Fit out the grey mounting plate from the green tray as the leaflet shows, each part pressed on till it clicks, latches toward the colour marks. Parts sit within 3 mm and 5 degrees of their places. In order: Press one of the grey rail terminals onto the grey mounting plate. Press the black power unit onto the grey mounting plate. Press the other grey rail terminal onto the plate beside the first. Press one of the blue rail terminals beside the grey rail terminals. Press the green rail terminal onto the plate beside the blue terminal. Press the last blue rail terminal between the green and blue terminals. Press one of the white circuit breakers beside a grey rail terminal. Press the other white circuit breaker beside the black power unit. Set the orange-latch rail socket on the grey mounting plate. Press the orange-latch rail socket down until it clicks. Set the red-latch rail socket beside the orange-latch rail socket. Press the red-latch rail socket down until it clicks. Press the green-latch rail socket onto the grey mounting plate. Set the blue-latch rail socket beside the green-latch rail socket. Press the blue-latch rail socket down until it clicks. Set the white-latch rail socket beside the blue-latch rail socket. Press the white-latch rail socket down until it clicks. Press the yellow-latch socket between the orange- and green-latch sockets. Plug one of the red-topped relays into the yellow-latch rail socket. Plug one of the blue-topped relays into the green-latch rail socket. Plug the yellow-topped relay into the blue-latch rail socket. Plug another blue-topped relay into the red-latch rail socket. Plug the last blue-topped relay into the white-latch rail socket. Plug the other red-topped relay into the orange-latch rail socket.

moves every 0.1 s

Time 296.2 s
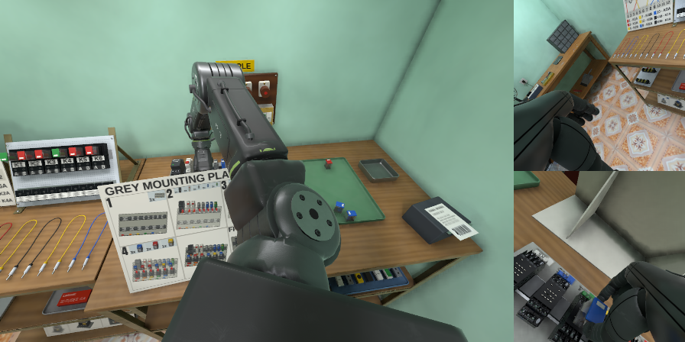C542 R461629380500599512513512402013t511522604i512557605m505537553r491536547l482535543e485536349 L377559195500600500597500474081t513510603i518411604m503410605r489410602l476412586e439521124 E425543

hold
hold
R501500499500500499500
hold
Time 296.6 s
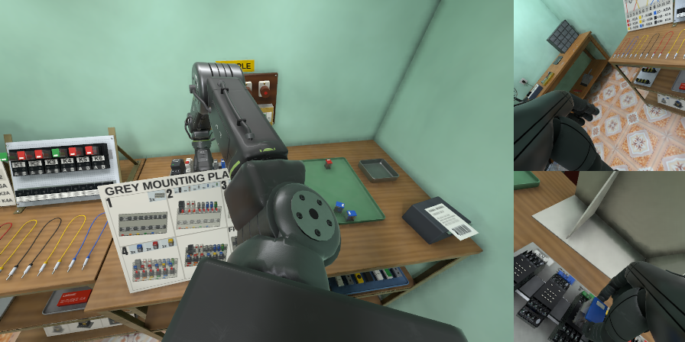C542 R461629380500599512513512402013t511522604i512557605m505537553r491536547l482535543e484536349 L377559195500600500597500474081t513510603i518411604m503410605r489410602l476412586e439521124 E425543

R501501499
R501502500
R501503500
R501503500
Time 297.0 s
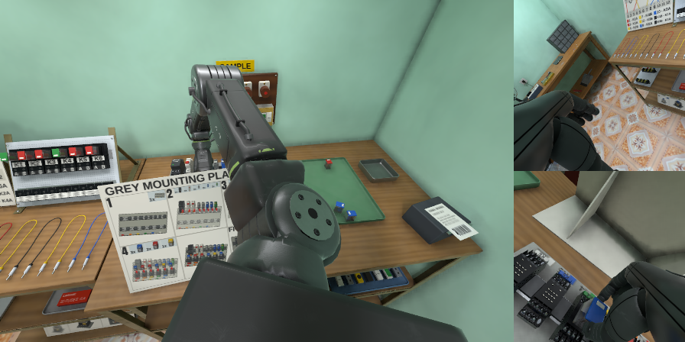C542 R461630380501599512513512402013t511522604i512557605m505537553r491536547l482535543e484537349 L377559195500600500597500474081t513510603i518411604m503410605r489410602l476412586e439521124 E425543

hold
hold
hold
R501500499t503522492i504477491
R501502499t504525491i505474490
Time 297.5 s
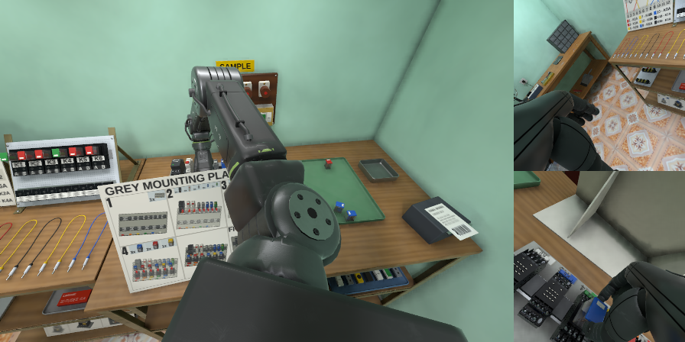C542 R461631380500599512513512402013t512522604i512557605m505537553r491536547l482535543e484538349 L377559195500600500597500474081t513510603i518411604m503410605r489410602l476412586e439521124 E425543

R501504499t504526490i505474489
R501507498e505508504
R501508499e512511507
R501508500e514511507
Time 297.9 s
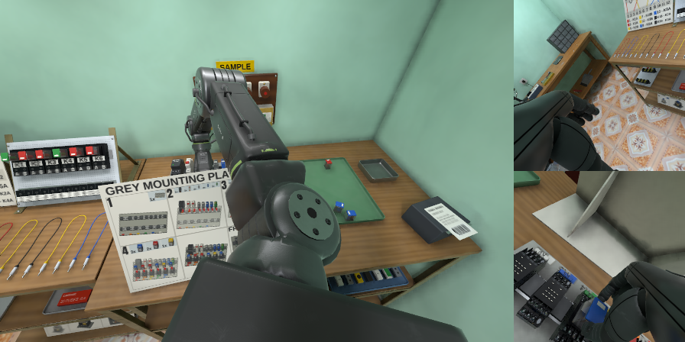C542 R461631380500599512513512402013t512521604i513555604m505537553r491536547l482535543e485539350 L376559195500600500597500474081t513510603i518411604m503410605r489410602l476412586e439522124 E425543

R502508501e510511506
hold
hold
hold
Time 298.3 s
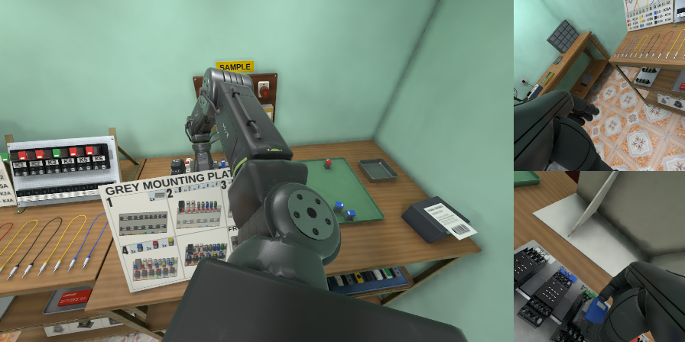C542 R461632381500599512513512402013t513521604i513555604m505537553r491536547l482535543e488540352 L376559195500600500597500474081t513510603i518411604m503410605r489410602l476412586e438522125 E425543

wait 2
R501506501t501514496i502487496
R501505501t500499500i500499500
R501504501i500501500
R501501501t500499500i500502500
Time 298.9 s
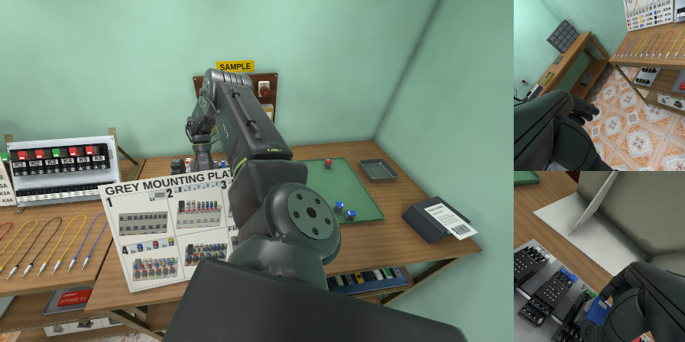C542 R461632380501599512513512402016t512519604i512557604m505537553r491536547l482535543e488540351 L376559195500600500597500474081t513510603i518411604m503410605r489410602l476412586e439521124 E425543

R501494501t500499500i500502500
R501485500t500497500i500501500
R502475499i500502500
R501467499t500497500
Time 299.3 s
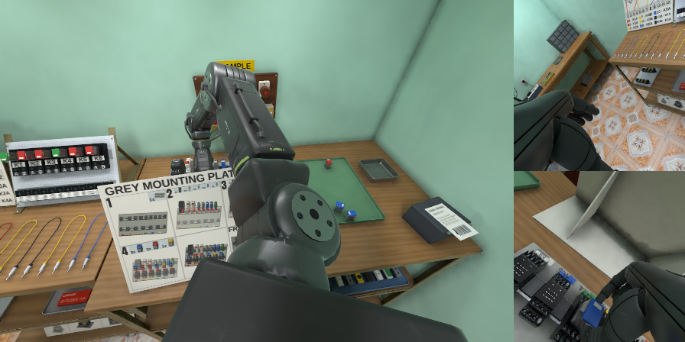C542 R461628380500599512513512402020t512516604i512560605m505537553r491536547l482535543e489538351 L377559195500600500597500474081t513510603i518411604m503410605r489410602l476412586e439521124 E425543

R501459499
R501455498m500499503r500500501l500500501
R501456499i500501500m500500505r500498505l500498504
R502461498i500502501m500500505r500499503l500499503
